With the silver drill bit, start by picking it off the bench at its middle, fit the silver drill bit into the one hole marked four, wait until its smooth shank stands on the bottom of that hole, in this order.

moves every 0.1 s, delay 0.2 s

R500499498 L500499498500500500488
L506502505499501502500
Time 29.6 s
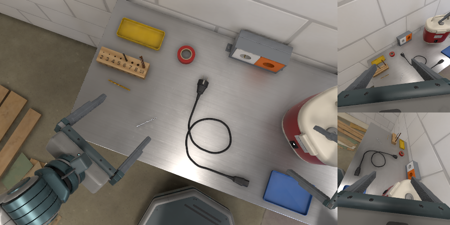C583 R589705248448564556540461583128e658723164 L474672266546567558572510431128e376659186

L514507516496503504480
L524517527493506508500
R501500500 L530529534491509511480
L530542531489511514500
L525552524488511516484
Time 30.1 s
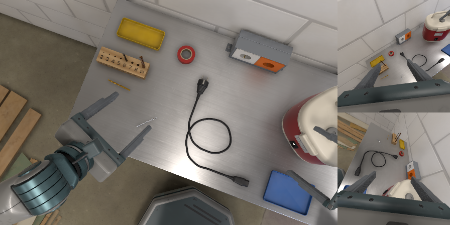C583 R589705248448565556540461583128e658723164 L480677273544574551567511427076e381659203

L518557513488510518500
L511558504488509519487
L506556498488507520500
L502553495487506521489
L499550492487505522500e541533547
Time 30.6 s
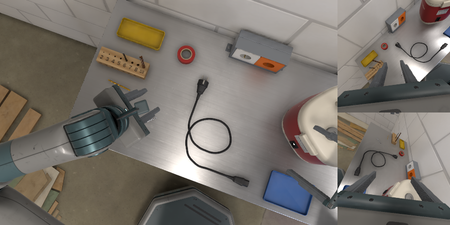C583 R589705248448565556540461583128e658723164 L487697280532588534555512417047e391669227

L497546491486504522490
L496542490487503522500
L495540490486503522500e536518533
L495538490486502522500e535511530
L494536490486502522500e533502527
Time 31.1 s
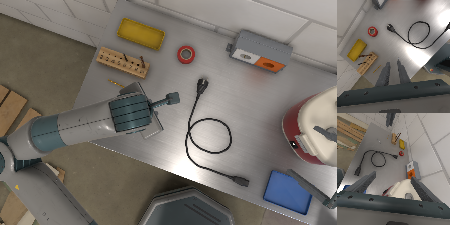C583 R589705248448565556540461583128e659723164 L486718277504599513545510411026e409683246

L494534491486501522500e531494525
L493532491486501522497e531485524
L493531491486501521497e532483523
L492531492486500521500e532484522
L490532492488500519500e530489519
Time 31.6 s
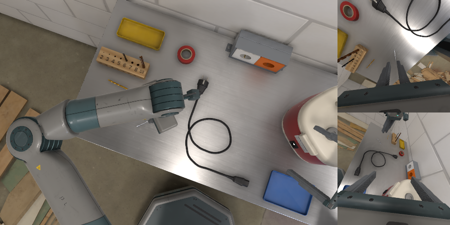C583 R589705248448565556540461583128e658723164 L484732274474596493541504409023e421681256

L489533493490499516500e525494515
L489532494493499511500e517495510
L490530495e509496505
L493524497e506496503
L496517498e504496502
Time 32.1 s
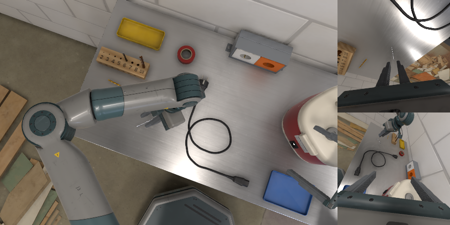C583 R589705248448565556540461583128e658723164 L480745272456587480541500409023e428678261

L499510498500500500500e503495502
L500506498e503494502
hold
L500501499
hold
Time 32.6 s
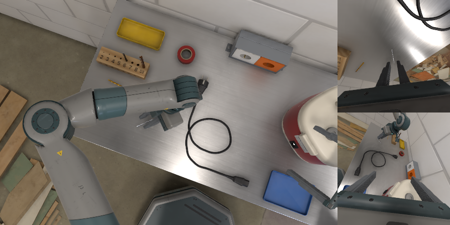C583 R589705248448565556540461583128e658723164 L479751271454587479542500409023e429675262

hold
hold
hold
hold
L501497497
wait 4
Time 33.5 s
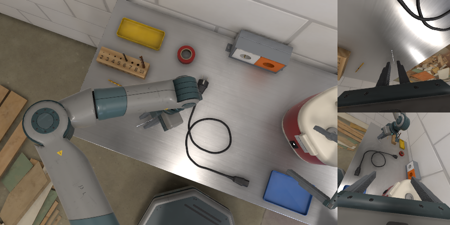C583 R589705248448565556540461583128e658723164 L479751271455587479542500409023e429675262

L500500499
L500502499
L501504499
L501505499
L501505499
L501505499500501500500
L501505498
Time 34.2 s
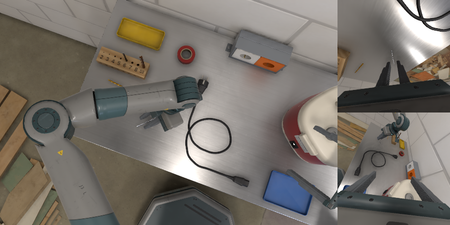C583 R589705248448565556540461583128e658723164 L479752271455587479542500409023e430676262

L501505498
L501505498
L501505499
L501505499
L500504499
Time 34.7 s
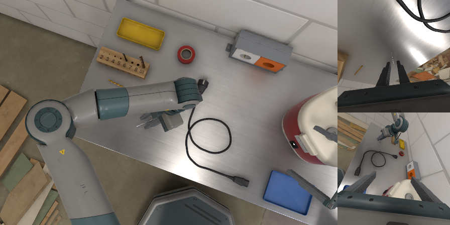C583 R589705248448565556540461583128e658723164 L479755271454587479541500409023e430677262

L500504499
L500503499
L500504499
L500503499
L500504499
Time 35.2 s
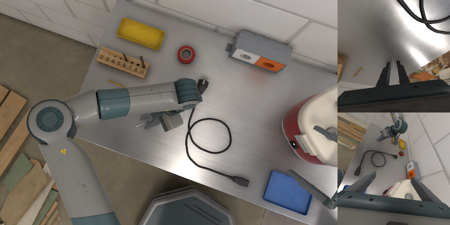C583 R589705248448565556540461583128e658723164 L479757271454587479541500409023e431678262

L501503499
L501499499
hold
hold
hold
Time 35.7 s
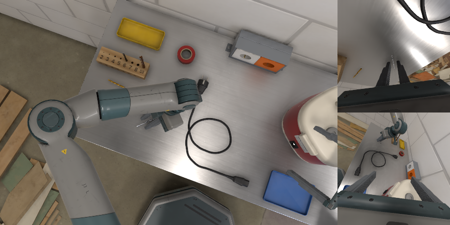C583 R589705248448565556540461583128e658723164 L479757271454587479541500409023e431678262

hold
L500499499
L500499499500500500477
hold
L501499498
hold
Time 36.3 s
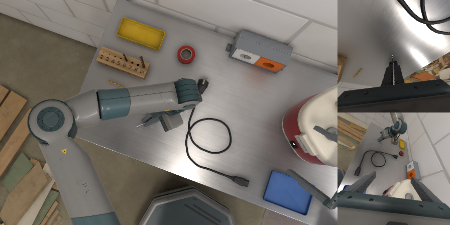C583 R589705248448565556540461583128e658723164 L479757271454587479541500409003e431678262

hold
hold
L498484503502499498500
L495470507504498496500
L493463512508497491500
L491466515511495487500
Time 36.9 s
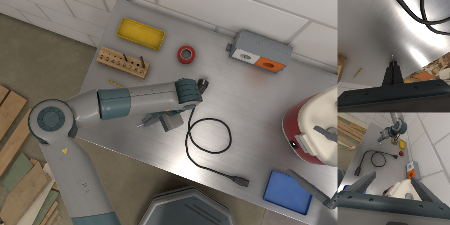C583 R589705248448565556540461583128e658723164 L479757271455587480541500409003e431678262

L491472517514494484500
L490476520515493483500
L489479521516493483500
L489480523516493482500
L488481525516493482500
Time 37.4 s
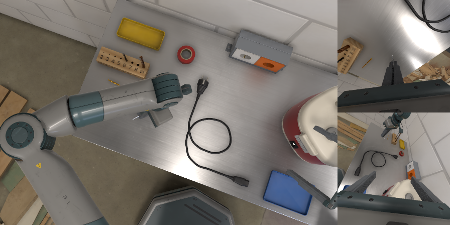C583 R589705248448565556540461583128e658723164 L476745278471595491547506412003e416673253

L487482526516494482500
L487483527516494482500
L486485528516493482500
L486486529516493482500
L485487530516493482500
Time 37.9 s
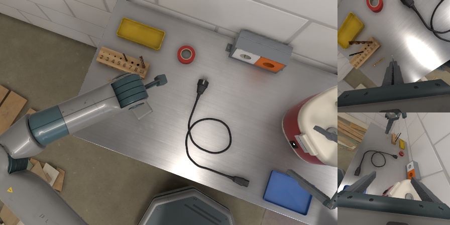C583 R589705248448565556540461583128e658723164 L471738288495599510557511419003e401673239

L485488530516493482500
L485489530516493482500
L485491530516493482500
L485492530516493482500e482507466
L485494529516493482500e484508467
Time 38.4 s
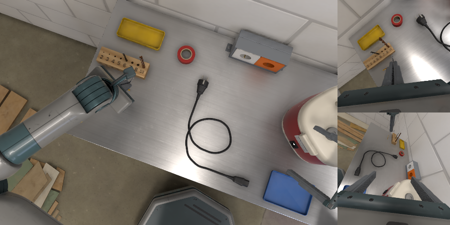C583 R589705248448565556540461583128e658723164 L466733300518593531568511427003e389675224

L485495528516493482500
L486497527517493482500
L487499526517493482500
L488501524517493482500
L488502523516493483500
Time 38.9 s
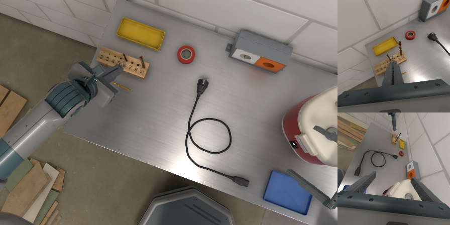C583 R589705248448565556540461583128e658723164 L460731312535578552577508436003e383677211

L487507523515494484500
L487511524513495485500
L489518520510496489500
L492521515
L496517508
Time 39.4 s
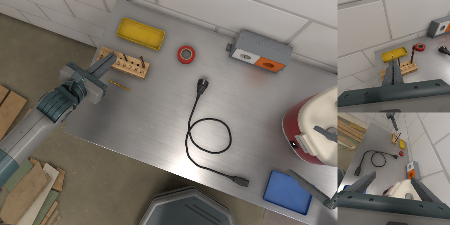C583 R589705248448565556540461583128e659723164 L455734323545556570583502445003e380679205

L498511503
hold
hold
hold
hold
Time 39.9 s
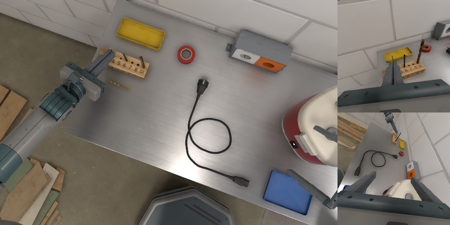C583 R589705248448565556540461583128e659723164 L453740327547550573584500446003e381680207

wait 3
L501500498
L502502498
L502503498
L502503499
L501503499
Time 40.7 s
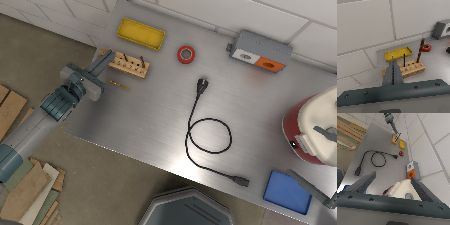C583 R589705248448565556540461583128e659723164 L453741327546550573585500447003e381680207

L501503498
L500503498
L500503498
L500503499
L501505499
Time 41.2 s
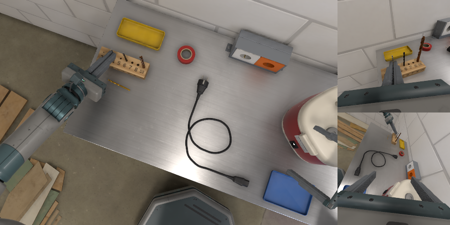C583 R589705248448565556540461583128e659723164 L453743327546550573584500447003e381680208

L501505499
L501505499
L500506498
L500506498
L500505499
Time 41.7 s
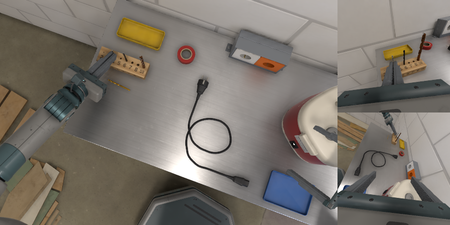C583 R589705248448565556540461583128e659723164 L453745327546550573584500446003e382681208

L500504499
L500504499
L501503499
L501503499
L500505499
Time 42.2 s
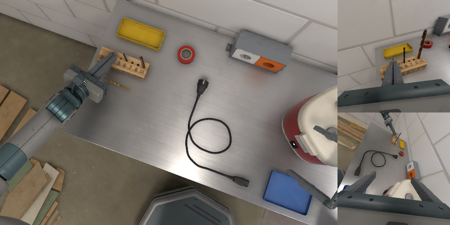C583 R589705248448565556540461583128e659723164 L453748327547549573584500446003e382682209

L500507499
L500508498
L500499499499500500500
hold
hold
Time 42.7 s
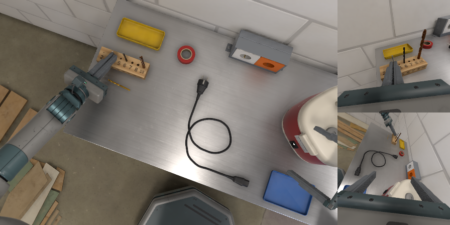C583 R589705248448565556540461583128e658723164 L453748327547548574584500446003e382683209

hold
L501499498500500501500
hold
L501500498499500501510
L501500498499500501509
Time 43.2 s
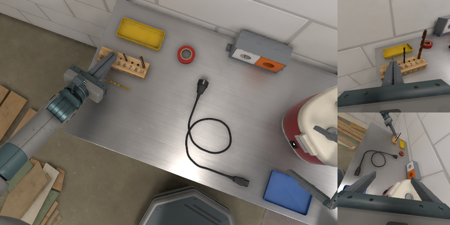C583 R589705248448565556540461583128e658723164 L453748327547549574584500446003e382682209

hold
hold
L499497497
L495492491
L489487482500500500506
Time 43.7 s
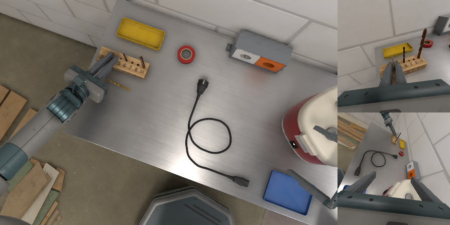C583 R589705248448565556540461583128e659723164 L453748327546550573584500446012e382682209

L484478473
L481471467500500500527
L481466467
L483465469500500500505
L486467474
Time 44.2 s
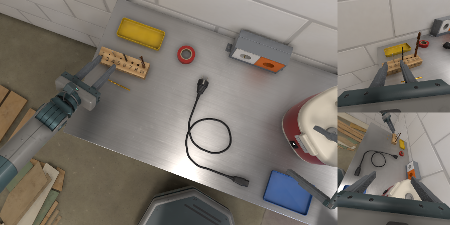C583 R589705248448565556540461583128e659723164 L448741319546550573585500447045e379679201

L490471479
L494480486
hold
hold
hold
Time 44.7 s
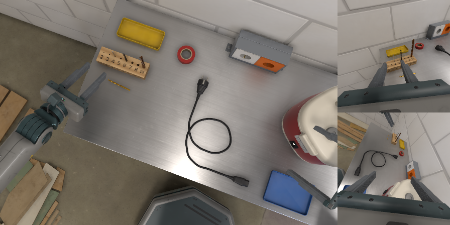C583 R589705248448565556540461583128e658723164 L443730310546550573585500447049e375671188

hold
hold
hold
hold
hold
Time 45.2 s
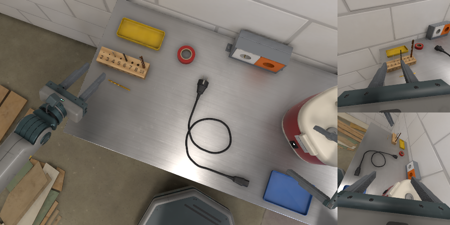C583 R589705248448565556540461583128e658723164 L443730310546550573585500447049e375671187

hold
hold
hold
hold
hold
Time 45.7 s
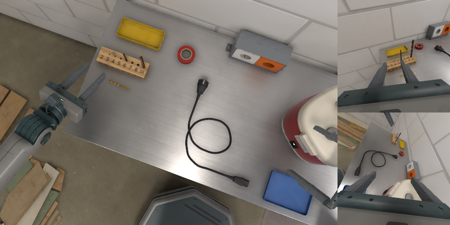C583 R589705248448565556540461583128e658723164 L443730310546550573585500447049e375671187

hold
hold
hold
hold
hold
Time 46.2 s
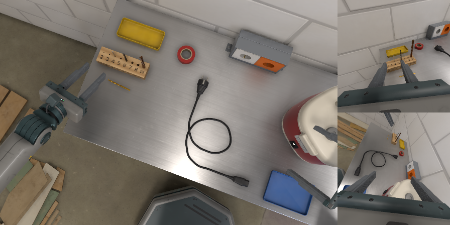C583 R589705248448565556540461583128e658723164 L443730310546550573585500447049e375671187

done
